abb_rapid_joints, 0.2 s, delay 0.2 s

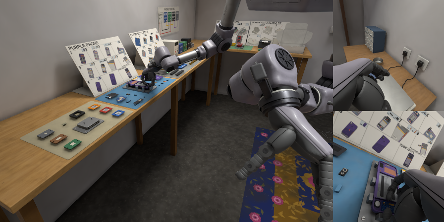R joints -16 28 93 -10 -63 81, 359 -524 27, 5 2 -100, 41 -91 0, 8, tips 15 29 109, 22 61 110, 5 44 67, -12 41 60, -27 39 54. L joints -9 3 116 -46 -91 126, 386 430 206, 60 28 -75, 47 -88 5, 96, tips 15 12 123, 26 -105 124, 5 -106 125, -16 -106 122, -40 -102 103. Torso joints 781. Base. Camera 609 565 457, -28 -83 -48, -95 32 -1
T_ROB_R: MoveAbsJ [-15.7,27.7,93.0,-9.8,-63.2,81.2], vmax, fine, tool0;
T_ROB_R: g_MoveTo 8.0;
T_ROB_R: Set_thumb [15.2,29.5,108.5];
T_ROB_R: Set_index [22.2,61.2,109.9];
T_ROB_R: Set_middle [5.0,43.7,67.0];
T_ROB_R: Set_ring [-11.5,40.9,60.3];
T_ROB_R: Set_little [-27.4,38.7,54.5];
T_ROB_L: MoveAbsJ [-8.8,3.4,116.4,-45.7,-91.2,126.4], vmax, fine, tool0;
T_ROB_L: g_MoveTo 96.0;
T_ROB_L: Set_thumb [15.0,12.0,123.1];
T_ROB_L: Set_index [25.9,-105.4,124.4];
T_ROB_L: Set_middle [5.0,-106.2,125.3];
T_ROB_L: Set_ring [-16.1,-106.4,121.7];
T_ROB_L: Set_little [-39.7,-102.0,103.2];
Set_torso [781.4];
Set_base [0.0,0.0,0.0];

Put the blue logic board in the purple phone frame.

T_ROB_R: MoveAbsJ [-15.9,28.2,94.9,-9.5,-64.6,80.7], vmax, fine, tool0;
T_ROB_R: g_MoveTo 9.0;
T_ROB_R: Set_thumb [15.2,28.5,108.6];
T_ROB_R: Set_index [22.0,61.9,109.8];
T_ROB_R: Set_middle [5.0,43.7,66.9];
T_ROB_R: Set_ring [-11.4,41.0,60.2];
T_ROB_R: Set_little [-27.2,38.8,54.5];
Set_base [0.0,-0.2,0.0];
